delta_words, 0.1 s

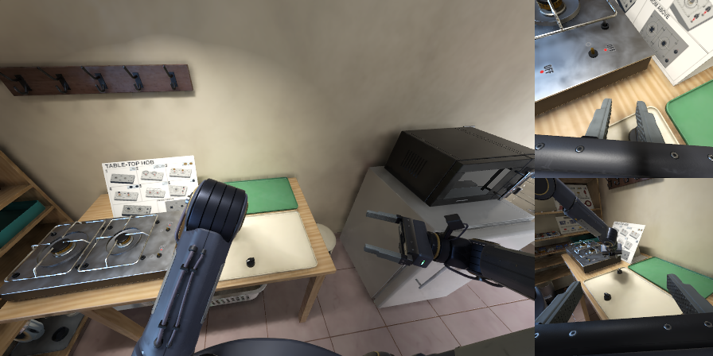R 283 412 301, -90 12 43, 43 -3 90, 110. L -302 612 495, -65 71 26, 37 0 93, 31. Base. Camera 727, 0 61 79, 100 0 0

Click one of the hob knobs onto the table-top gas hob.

R right 0 L right 38 down 12 away 14 tipnear 1 ccw 8 tipright 2 open 3 B500500500
